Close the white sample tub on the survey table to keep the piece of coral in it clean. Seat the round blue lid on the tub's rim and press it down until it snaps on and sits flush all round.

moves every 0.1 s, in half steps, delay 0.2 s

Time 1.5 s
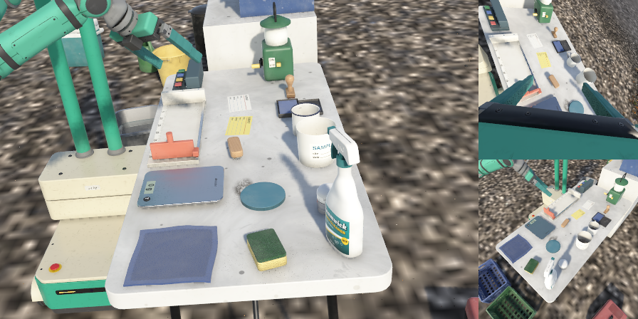C530 R452616576551574544581475447128e327600525

hold
R506504495500504500500
R516510488501510502500
R528518477503520505500
R540526466504530507500
R545534461504534507500
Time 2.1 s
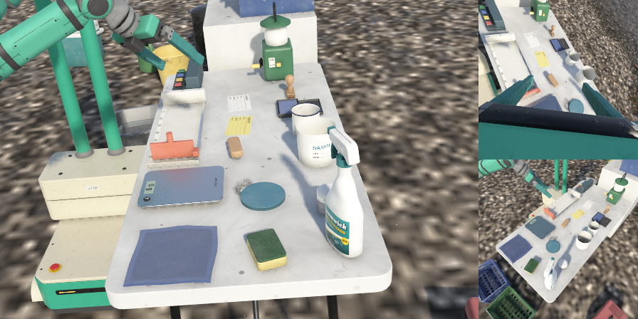C530 R455618574553574541577478441128e328600525

R548540460504536507500
R546544460504538507500
R545544461504538507500
R543546461504538507500
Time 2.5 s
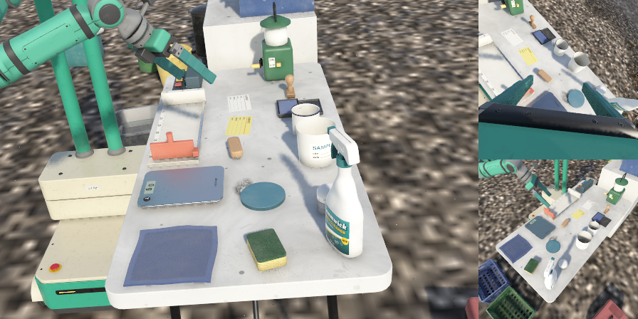C530 R465627565558576529560484422128e333600525

R541548462504536507500
R540550464504536507500
R538550465503538509500
R538552465503538509500
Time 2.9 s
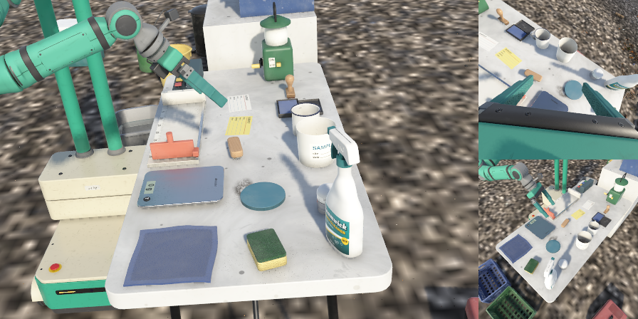C530 R474637557559579516538491408128e339602527

R536552465504536507500e540522514
R535554467502536507500
R535554469502538507500
R533554468503538509500
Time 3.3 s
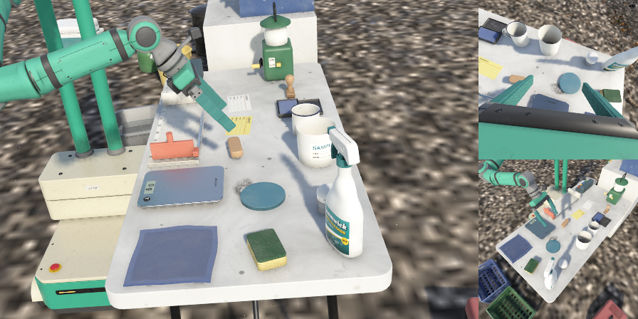C530 R482648550557582503512495401128e348606529

R531556468503538509500
R530556469504536507500
R530558469504536507500
R530558471504536507500
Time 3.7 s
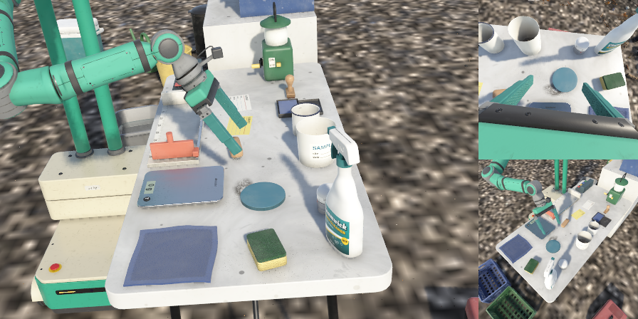C530 R489660543550586491485499401128e358609534

R529558473504536507500
R527556473502534507500
R527554475502528507500
R523548480501518504500
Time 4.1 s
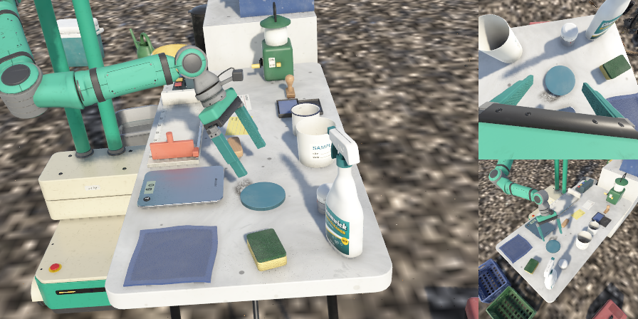C530 R495673537541589482459500409128e369612540

R517538484499508502500
R512526489
R508516494
R503508497
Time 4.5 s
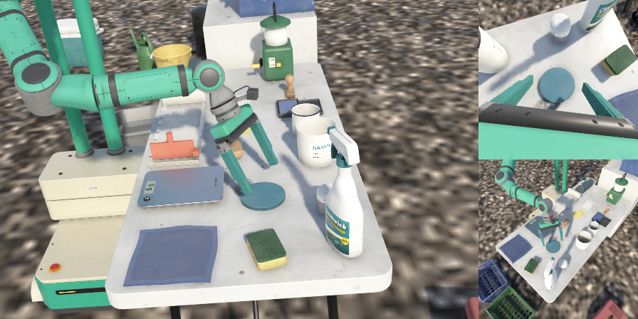C530 R499682534537590479452500412128e375613544

hold
hold
R500500500
R500516500
R501532498
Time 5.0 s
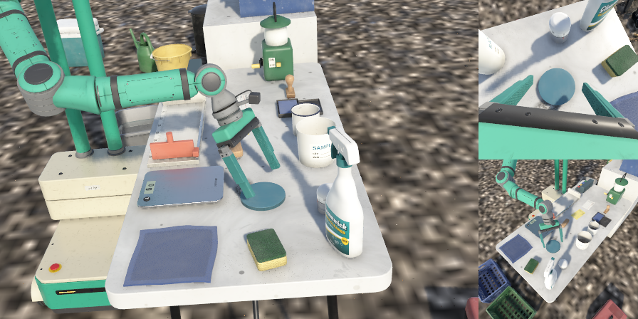C530 R499683533538590479452500412128e376614544

R500540500
R498540499
R500532500
R501520498
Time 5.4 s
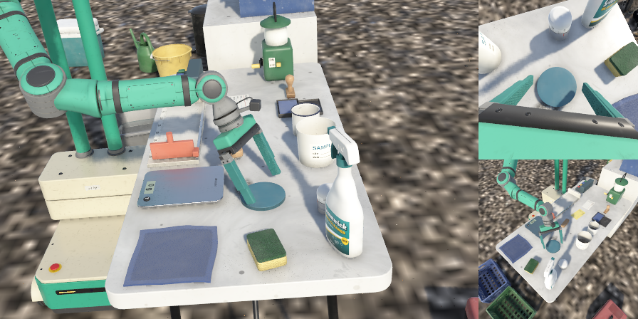C530 R499689533538590479452500412128e376617546

R500510500
hold
hold
R500498500500502500482
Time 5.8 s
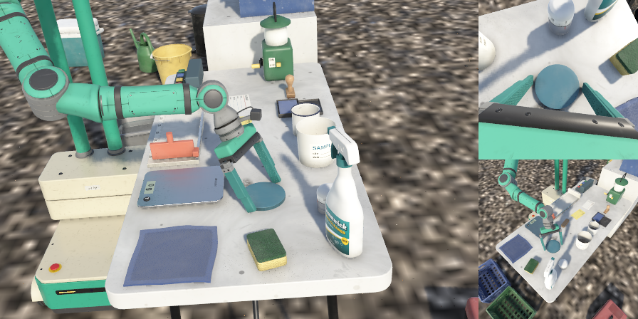C530 R499693533538590479452500412128e376618547

hold
hold
hold
R498500499
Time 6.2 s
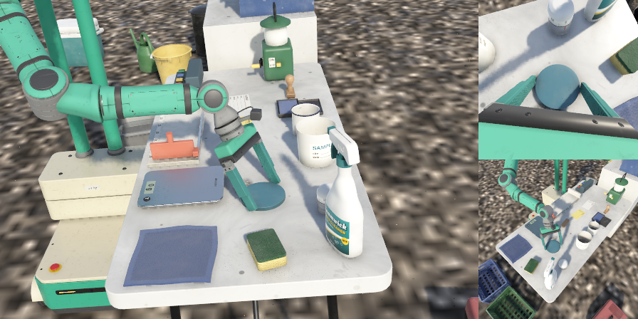C530 R499693533537590479451500413116e376618547

hold
hold
hold
R502484501
R503464503
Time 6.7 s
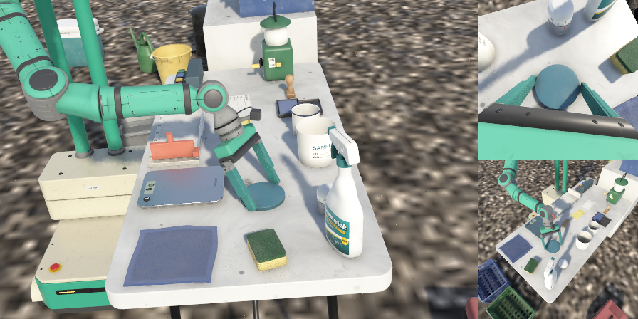C530 R499693533537590479451500413116e376618547

R508440509500496500500
R514422515500494500500
R525414527500492500500
R536414540500490500500
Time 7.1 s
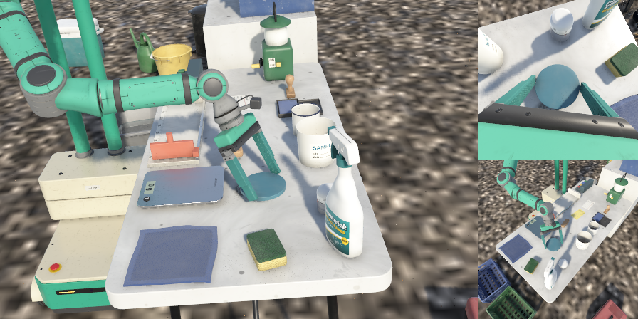C530 R501682535538590479453500412116e377613545

R546422549500488500500
R553432558502488501500
R562444565502488501500
R564454570500488500500
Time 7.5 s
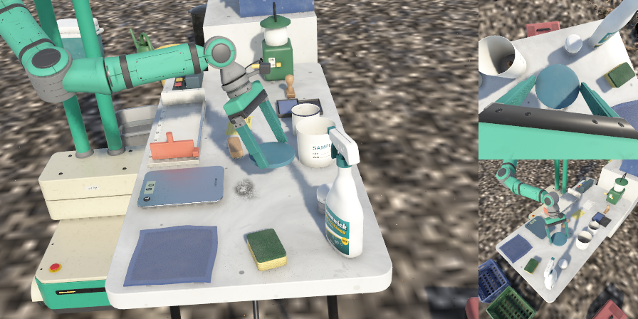C530 R510665545540590483460500408116e386604546

R568468573498488499500
R569478575499488498500
R569490575501488498500
R564496570501490498500
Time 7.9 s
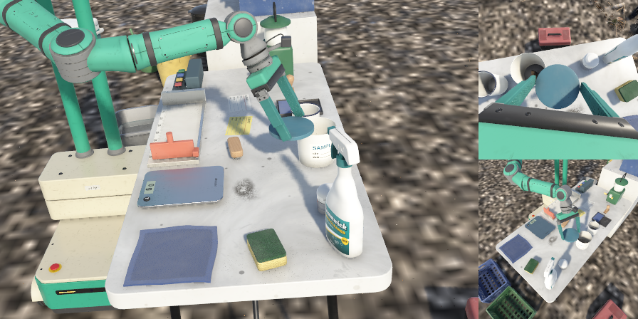C530 R525658560541590486469500405116e400597556

R555504561500492500500
R541510544500494500500
R525510527
R512506514
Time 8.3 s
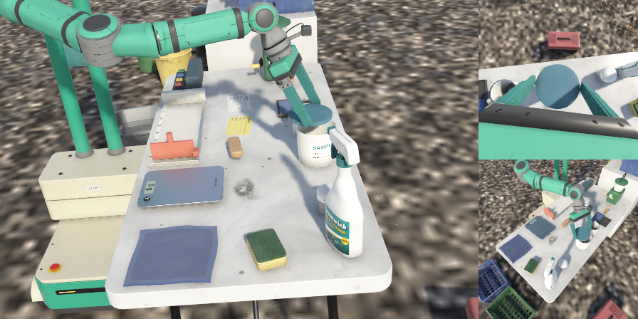C530 R536658573541590489475500403116e411595568

R505504506
hold
hold
hold
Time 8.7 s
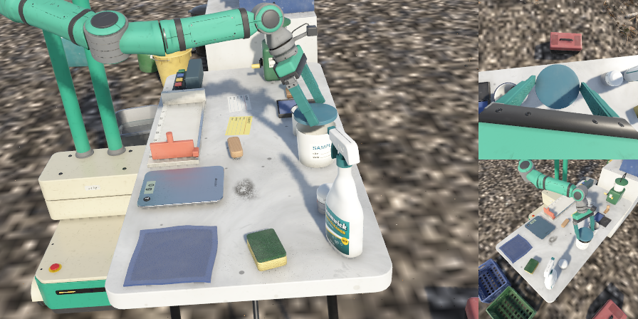C530 R538659575542590489475500403116e412595570

R499516502
R501532502
R501536502
R500528500
R501520498
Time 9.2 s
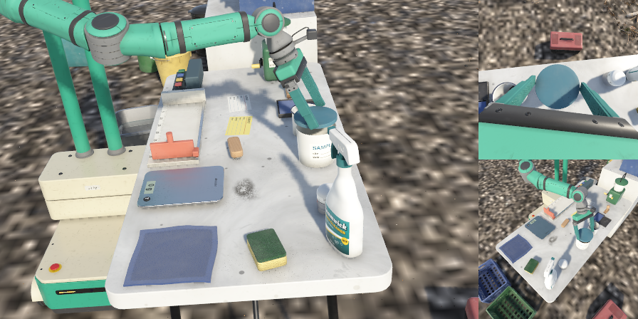C530 R538664576542590490475500403116e412597572

R500514500
R498512499
R498510499
hold
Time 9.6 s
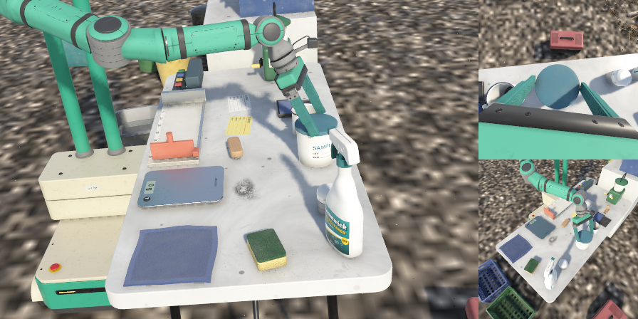C530 R538668576542590489475500403116e412599572

R500502500
R500502500500500500500
hold
R500502500500500500512
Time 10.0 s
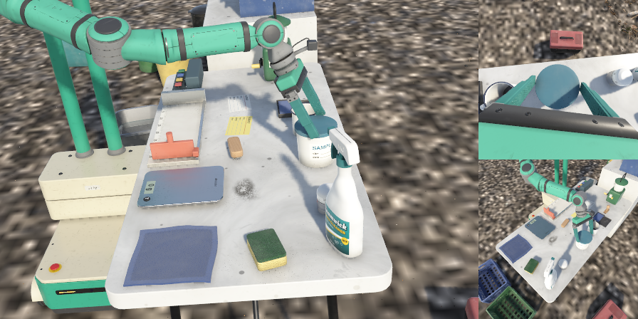C530 R538669575542590489475500403116e412599572

hold
hold
hold
R500496500
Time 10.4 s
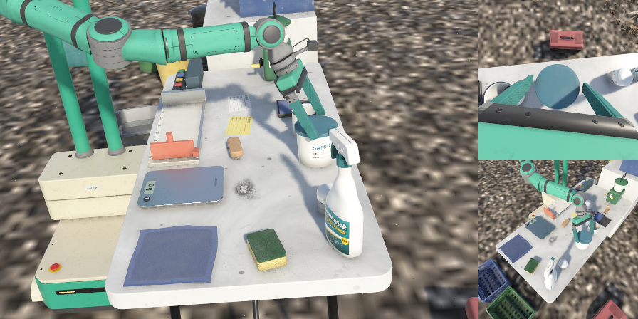C530 R538669576542590489475500403128e412599573

R502486499
R505476497
R502476499
R501484498500500500462
R501490498
